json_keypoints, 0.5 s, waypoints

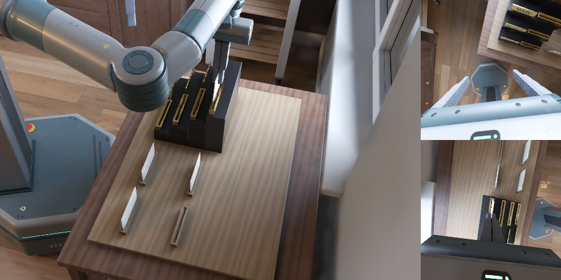R 578 -346 233, -8 -16 -98, -91 41 1, 1. L 375 -65 275, 0 0 -100, 0 -100 0, 128. Camera 342 -1225 1047, 16 63 -76, 98 -19 5
{"right": {"points": [587.8, -326.7, 350.7, 587.8, -350.2, 232.6, 568.8, -341.6, 232.7]}, "left": {"points": [375.0, -65.4, 395.3, 375.0, -139.1, 275.1, 374.8, 8.9, 275.4]}}

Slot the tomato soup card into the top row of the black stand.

{"right": {"points": [588.3, -326.4, 335.2, 588.4, -349.3, 217.0, 570.1, -341.0, 217.0]}, "left": {"points": [375.0, -65.1, 395.4, 375.0, -139.0, 275.4, 374.8, 9.0, 275.5]}}
